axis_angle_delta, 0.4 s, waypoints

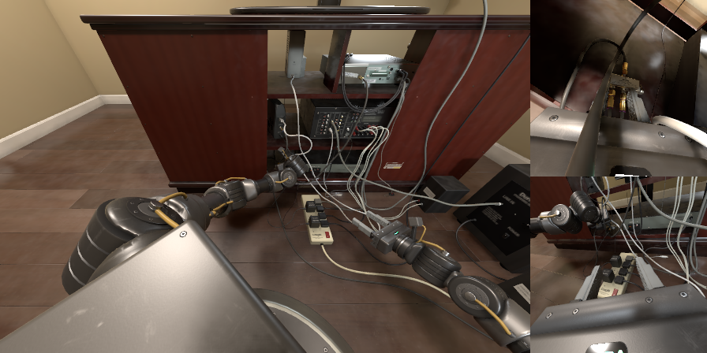R 614 73 97, 32 92 -24, 94 -33 0, 60. L 699 517 34, 40 68 -61, 90 -42 12, 32. Head 45 41. Camera 110 59 616, 53 53 -66, 70 -71 0

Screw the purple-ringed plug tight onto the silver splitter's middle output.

left position: 0.1 -0.1 -1.3; rotation: 0.45 0.89 -0.01 3.1
head: 0.1 0.0
